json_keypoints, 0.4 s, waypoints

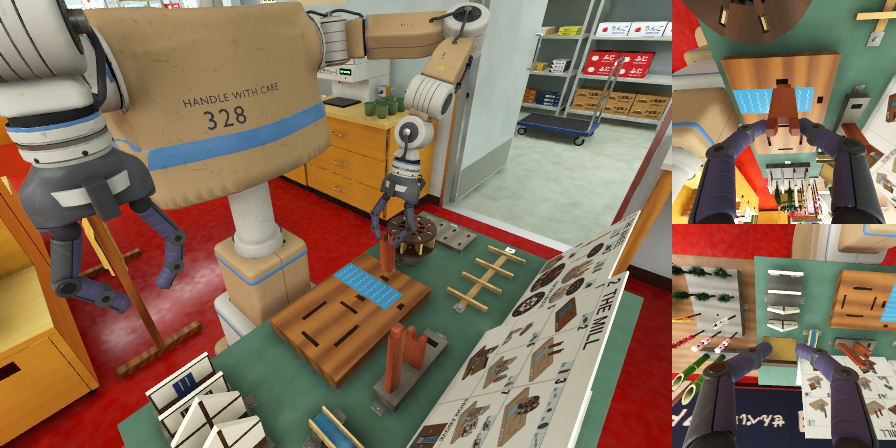R 319 -310 362, 0 0 -100, 0 100 0, 26, tips 0 -22 146, 0 21 146. L 293 165 154, 0 -31 -95, 100 -2 1, 30, tips 0 23 146, 0 -24 146. Base. Camera 647 -341 597, -60 58 -55, 72 70 -4
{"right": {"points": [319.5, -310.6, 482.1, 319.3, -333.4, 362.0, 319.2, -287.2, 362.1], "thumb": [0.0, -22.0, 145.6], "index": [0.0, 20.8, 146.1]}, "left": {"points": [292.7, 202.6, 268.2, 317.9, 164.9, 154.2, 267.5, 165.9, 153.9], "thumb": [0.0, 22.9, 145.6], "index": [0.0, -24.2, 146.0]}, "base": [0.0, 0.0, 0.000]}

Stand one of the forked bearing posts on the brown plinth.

{"right": {"points": [320.0, -311.4, 481.8, 319.8, -334.0, 361.7, 319.7, -287.9, 361.9], "thumb": [0.0, -21.8, 145.6], "index": [0.0, 20.9, 146.1]}, "left": {"points": [291.9, 201.9, 263.2, 309.0, 164.4, 149.1, 273.5, 165.2, 149.1], "thumb": [0.0, 10.7, 141.8], "index": [0.0, -5.2, 139.6]}}
